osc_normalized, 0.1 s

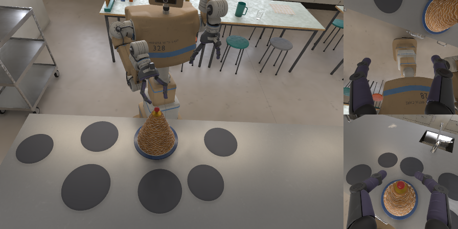R 522 -211 340, 83 11 -55, 12 -99 -1, 60, tips 0 -39 146, 0 38 146. L 399 72 412, 1 0 -100, 0 -100 0, 126, tips 0 75 146, 0 -74 147. Base. Camera 1115 -416 994, -57 28 -77, 35 93 8

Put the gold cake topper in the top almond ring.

done
